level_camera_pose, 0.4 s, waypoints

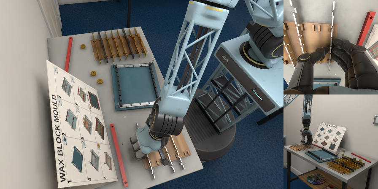R 103 777 208, -9 100 -3, -94 -10 -31, 11, tips 0 -18 176, 30 16 178, 0 16 178, -30 16 178. Camera 1610, 10 86 51, 99 -11 0
R526694302491600497406490469011t500500500i500500500m500500500r500500500

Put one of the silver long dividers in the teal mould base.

R526695302490599497406490469010t500502500i500499500m500499500r500499500
